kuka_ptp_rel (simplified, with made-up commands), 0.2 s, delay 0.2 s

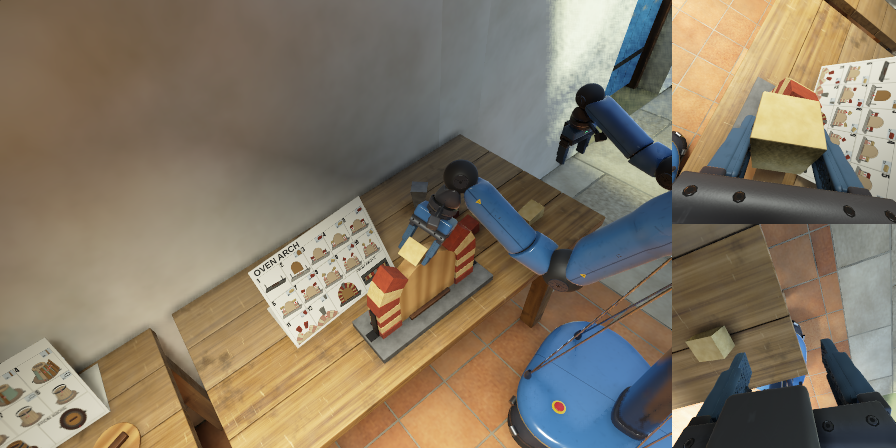R joints 20 5 106 0 -112 0, 437 -345 180, 0 0 -100, -34 -94 0, 78. L joints 8 19 113 -32 -111 -110, 533 392 350, 19 53 -83, 97 4 24, 59. Torso joints 815. Base. Camera 144 890 1194, 54 -39 -74, -72 -68 -16

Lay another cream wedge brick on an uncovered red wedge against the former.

R: PTP_REL {A1 0.06, A2 -0.06, A3 0.10, A4 0.02, A5 -0.01, A6 -0.05}
L: PTP_REL {A1 0.27, A2 0.19, A3 -3.54, A4 0.28, A5 2.00, A6 -2.29}
L: GRIP(42.3)
